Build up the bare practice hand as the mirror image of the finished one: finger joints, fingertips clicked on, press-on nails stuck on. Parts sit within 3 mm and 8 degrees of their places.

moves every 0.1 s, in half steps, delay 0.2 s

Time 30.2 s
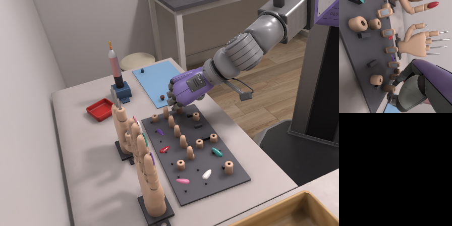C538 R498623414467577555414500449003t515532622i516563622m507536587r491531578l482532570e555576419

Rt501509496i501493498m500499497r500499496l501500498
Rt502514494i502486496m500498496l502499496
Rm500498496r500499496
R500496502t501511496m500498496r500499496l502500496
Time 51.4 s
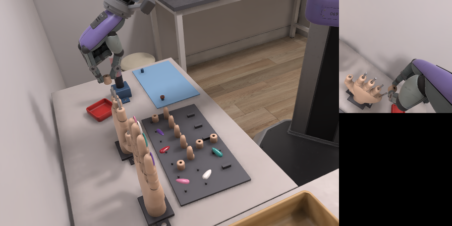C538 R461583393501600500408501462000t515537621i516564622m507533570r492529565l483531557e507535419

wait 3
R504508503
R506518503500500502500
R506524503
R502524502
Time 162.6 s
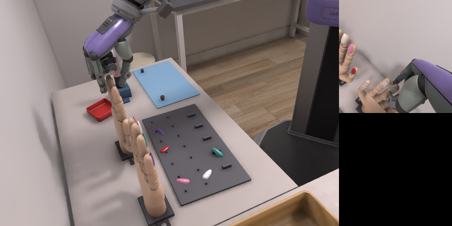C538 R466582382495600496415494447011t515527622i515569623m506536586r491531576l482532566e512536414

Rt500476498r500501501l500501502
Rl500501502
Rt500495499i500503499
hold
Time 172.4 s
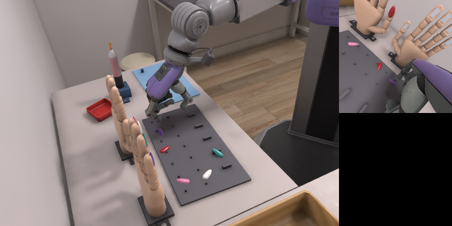C538 R493618399516599506410517461034t515512612i515584613m506536587r491532579l482532570e530561423

hold
hold
R500510500498500500500
R500520502
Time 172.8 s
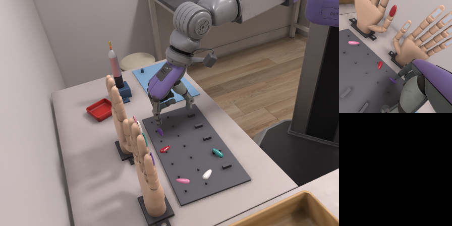C538 R494618399515599508410517461043t515505621i515590622m506536587r491532579l482532570e531561422

R500524502498502498500
R500522500
R500520500
R502514500
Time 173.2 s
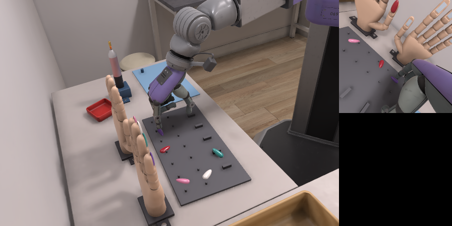C538 R494621399516598507409518461043t515505621i515590622m506536587r491532579l482532570e531564423

R502508502
R500504500
R502502498
R505500495
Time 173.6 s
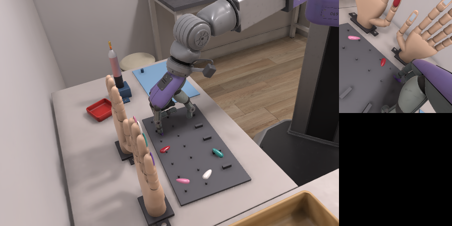C538 R494625399516598507409518462043t515505621i515590622m506536587r491532579l482532570e531567422

R510500489i500500499
R510500485
R510500487
R507500491
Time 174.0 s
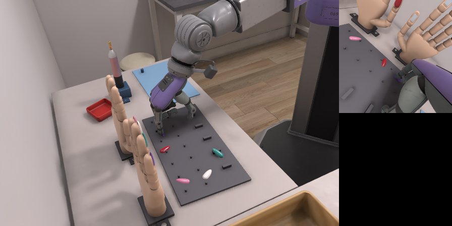C538 R494625398516598506409517462043t515505621i515590621m506536587r491532579l482532570e531567422

hold
hold
Ri500500501
hold
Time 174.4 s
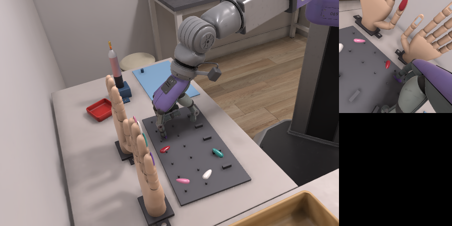C538 R496625396516598507409518462043t515505621i515590621m506536587r491532579l482532570e532567420

hold
R498490502498500500500t499503496i500496494
R493484503494500499500t499507490i500493489
R479486505484502498500t500510487i501491485
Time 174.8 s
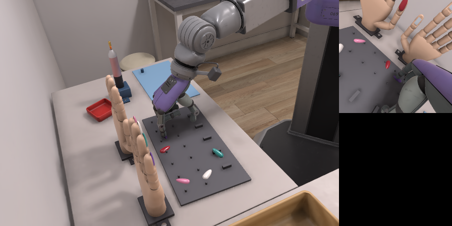C538 R496625396516598507409518462043t515505621i515590622m506536587r491532579l482532570e532567420

R466496509476504496500t502510489i502490488
R460504510472504498500t502510492i502490493
R460508510472502498500t502510496i502490498
R469508507476502498500t501511497i501491499
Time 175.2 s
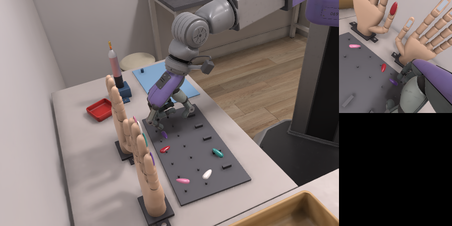C538 R492623396518598497409515461028t516515608i516580608m506536587r491532579l482532570e529566424

R479508503484502500500t500511499i501490499
R491504503492502501500i500495499
Rt500501500i501495500
Ri500498500
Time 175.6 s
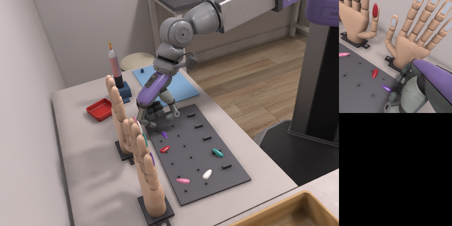C538 R485625397519596481409510460009t517528604i518568605m506536587r491532579l482532570e522570431

Rt500499500
Rt500501500
R503504494t500501499i500497499m500500499r500499498l501500500
R508512485t500502500i500499500m500501500r500500499l500500501
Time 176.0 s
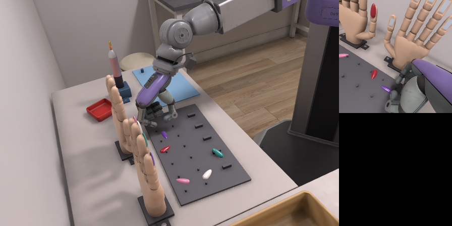C538 R485625397519596480409509461005t517530604i518564605m506536587r491532579l482532570e522571432

R511518481m500501500
R510520485i500501500m500500501
R507520493
R502516498
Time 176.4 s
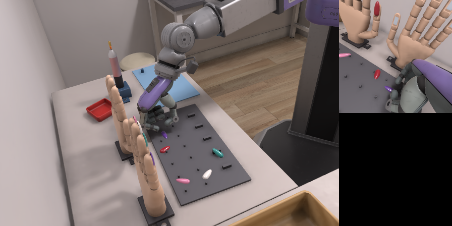C538 R486627394519596480409510461003t517532604i518562605m506537587r491532578l482532570e523573430

R500512500l501501500
R500510500
R502508502
hold
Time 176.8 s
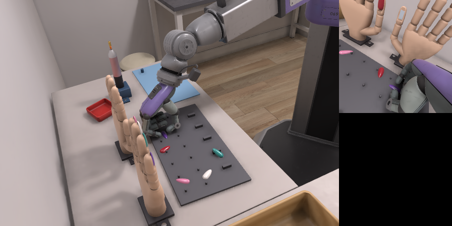C538 R487631393519596480408509461002t517533604i518563604m506536587r491532578l481532570e524576429

Ri499502503
Rt500503500i500499502
Rt500505500i500497501
R502506500i500497501
Rt500504500i500497501
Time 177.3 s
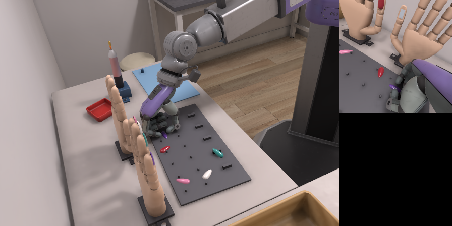C538 R487631393518596480408509461001t517533604i519561603m506536587r491532578l482532570e524576429

Ri500497500
Ri500496500
Rt500499500i500499500m500500499
Rt501502498i501497498m500499496r500499496l501499498
Rt501504497i501496497m500498496l502499496
